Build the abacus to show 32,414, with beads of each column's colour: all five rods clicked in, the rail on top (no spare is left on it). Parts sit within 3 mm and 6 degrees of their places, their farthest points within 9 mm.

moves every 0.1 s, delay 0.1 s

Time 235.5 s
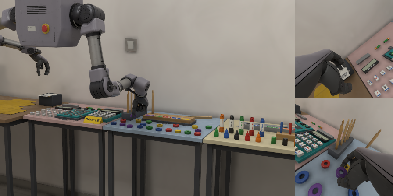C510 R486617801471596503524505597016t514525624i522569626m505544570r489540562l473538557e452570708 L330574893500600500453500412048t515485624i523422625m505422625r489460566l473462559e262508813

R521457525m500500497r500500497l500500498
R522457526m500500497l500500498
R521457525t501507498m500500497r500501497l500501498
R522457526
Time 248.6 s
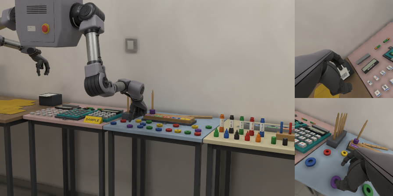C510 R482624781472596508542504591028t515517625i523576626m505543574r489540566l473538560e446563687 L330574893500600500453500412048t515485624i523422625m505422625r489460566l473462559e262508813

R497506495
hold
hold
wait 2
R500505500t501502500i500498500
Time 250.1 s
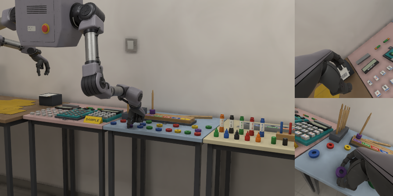C510 R480631778472596508542504591018t515524624i523571626m505544575r489540567l473538560e443563686 L330574893500600500453500412048t515485624i523422625m505422625r489460566l473462559e262508813

R501486501t501512497i499488497m500500497r500500497l500500497
R505475508m500500497
R510466516t501506499i500494499m500500497r500500497
R516462527500499500500m500500497r500500497l500500498
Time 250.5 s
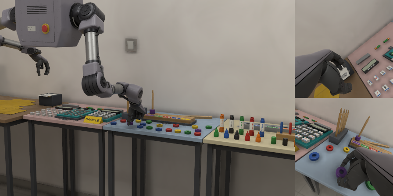C510 R481626779472596508542505591016t515525624i522569625m505544572r489540564l473538557e444562685 L330574892500600500453500412048t515485624i523422625m505422625r489460566l473462559e262508813

R519463533m500500497r500500497l500500498
R521464536m500500497r500500497l500500498
R521464536t501508499i499492498m500500497r500500497l500500498
R522464536
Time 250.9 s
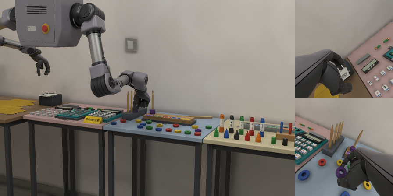C510 R488611792472596508541505591017t515524624i522569626m505544568r489540561l473538555e454565694 L330574893500600500453500411048t515485624i523422625m505422625r489460566l473462559e262508813

R521464536m500500497r500501498l500501498
R521464536
R521465536
R522469537m500501499r500501499l500501499
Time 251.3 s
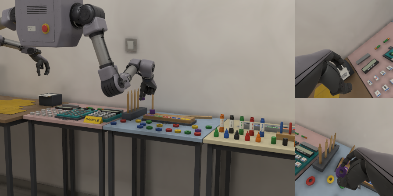C510 R497595807472596508541505591017t515525625i522569626m505544565r488541558l473538553e464567711 L330574893500600500453500411048t515485624i523422625m505422625r489460566l473462559e262509813

R523473540
R524482541
R523490539
R517497529t502510498i499491498r500501499l500501500
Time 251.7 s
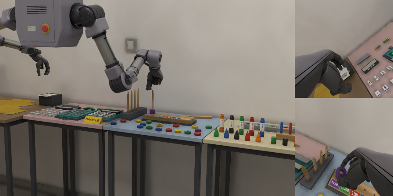C510 R508584825471595508541505591017t515525625i522569626m505545564r488542557l472539552e471564737 L330574893500600500453500411048t515485624i523422625m505422625r489460566l473462559e262509813

R511501519t502511497i499489497m500500499l500501499
R505502508t502509498i499491498
Ri499492498
hold
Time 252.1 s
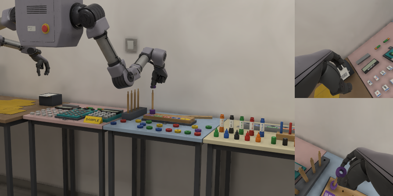C510 R512584832471596508541505591017t515525624i522569626m505545563r488543556l472540551e472563743 L330574893500600500453500411048t515485624i523422625m505422625r489460566l473462559e262508813

hold
hold
R499505499
R499510498
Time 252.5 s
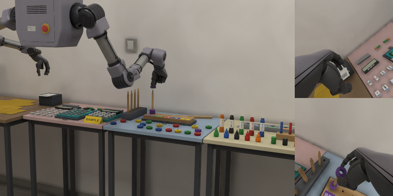C510 R512584832472596508541505591017t515525624i522569626m505545563r488543556l472540551e472563743 L331574893500600500453500411048t515485624i523422625m505422625r489460566l473462559e262508813

R499516498
R500519499
R500523500
R500526500
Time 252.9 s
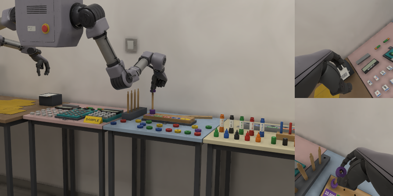C510 R512592831472596508541505591017t515525624i522569626m505545563r488543556l472540551e470564742 L330574893500600500453500411048t515485624i523422625m505422625r489460566l473462559e262508813

R500534500
R500540500
R499541500i499491498
R500537500t501511498i499489497
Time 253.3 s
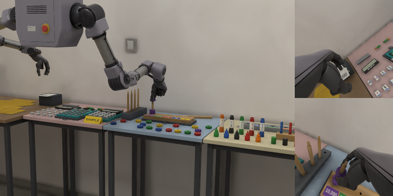C510 R512607831471595508541505591017t515525624i522569626m505545563r488543556l472540551e467565742 L330574893500600500453500411048t515485624i523422625m505422625r489460566l473462559e262508813

R500528500t502513497i499487497
R500517500t501510498i499490498
R500508500t501503499i500497499
R500504500t500499500i500501500
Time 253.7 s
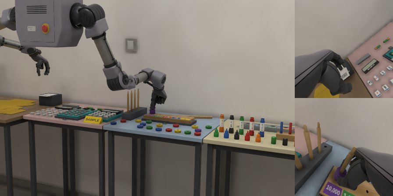C510 R512616831471596508541505591017t515525624i522569626m505545563r488543556l472540551e466566742 L330574893500600500453500411048t515485624i523422625m505422625r489460566l473462559e262508813

hold
Rt500499500i500501500
Ri500501500
Rt500497500i500503500
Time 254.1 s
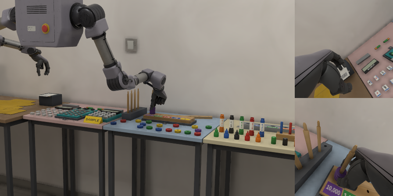C510 R512616831472596508541505591020t515523624i523571626m505545563r488543556l472540551e465566742 L330574893500600500453500411048t515485624i523422625m505422625r489460566l473462559e262508813

R501499500t500499500i500501500
R504495498t500495500i500504500m500499502r500499502l500499502
R509490496t501493500i501507500m500499506r500499505l500499504
R516482492t500489500i501510500m500498507r500497507l500499504
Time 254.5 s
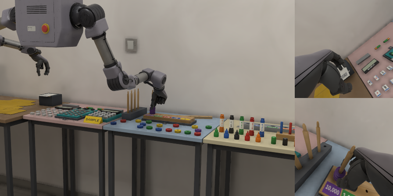C510 R513614831472596508541505591026t515519624i523575626m505544565r488542558l472539553e467565742 L330574893500600500453500412048t515485624i523422625m505422625r489460566l473462559e262508813

R522477490t500491500i501508500m500499507r500498506l500499505
R520479491m500500505r500499505l500499504
R513485494m500501504l500499504
R505493498
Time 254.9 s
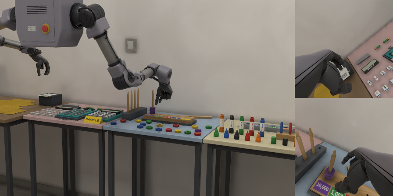C510 R521606827472596508541505591038t515510624i524583626m505543573r489540565l473538558e474563738 L331574893500600500453500412048t515485624i523422625m505422625r489460566l473462559e262508813

hold
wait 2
Rt500499500i500501500m500500501
R500500500t500495501i501507501m500501512
Rt500487501i501514501m500512533
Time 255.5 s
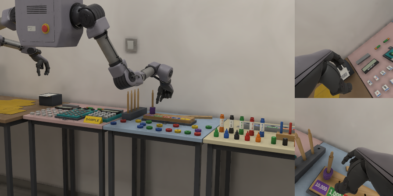C510 R521606827472596508541505591041t515508625i524585626m505543577r489540566l473538559e474563738 L330574893500600500453500412048t515485624i523422625m505422625r489460566l473462559e262508813

Rt500482499i502519499m500541547
Rt501484498i501512498m500554538
Ri501508498m500549518
Rm500528502
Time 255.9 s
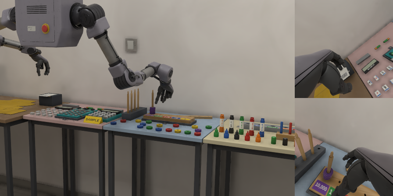C510 R521606827472596508541505591095t515489623i526603625m505594626r489540566l473538559e474563738 L330574893500600500453500411048t515485624i523422625m505422625r489460566l473462559e262508813

Rm500512499
hold
R500497500t500503501i499494501m500496500
R500490500501498499500t500506501i499491501m500491500
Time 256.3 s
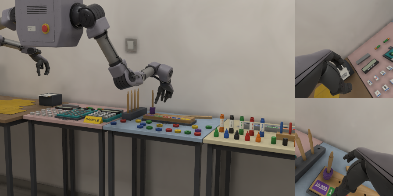C510 R521605827472596508541505591096t515488623i526604625m505605625r489540566l473538559e475563738 L330574893500600500453500411048t515485624i523422625m505422625r489460566l473462559e262508813

R500479500502495498500t500509501i499489501m500488500
R498467501504491496500t500511501i499490500m500489500
R495461505506488495500t499511500i499490500m500489500
R490464509506485494500t499511500i499489500m500489500
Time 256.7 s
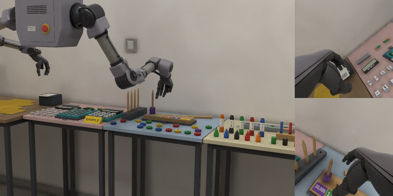C510 R521593828476597510530498595074t515501625i524590626m505590625r489540566l473538559e478561736 L331574893500600500453500412048t515485624i523422625m505422625r489460566l473462559e262508813

R485471513507484494500t500511500i499489500m500489500
R481479516507484494500t500511500i499489500m500489500
R478486518507485494500t500511500i499489500m500489500
R476491521507484494500t500510500i499489500m500489500
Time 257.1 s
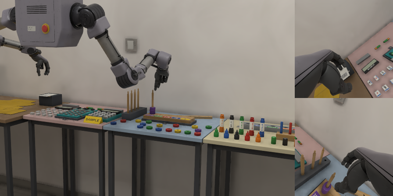C510 R515584833481597514510488599051t515512625i523578626m505578625r489540566l473538559e478561738 L330574893500600500453500411048t515485624i523422625m505422625r489460566l473462559e262508813

R475496523507484494500t500510500i499494500
R475499523507485494500t500510500i499494500m500495500
R473500524507485494500t500501499i500497499
R472501524507485494500t501505499i499493499m500495499r500500499l500500499
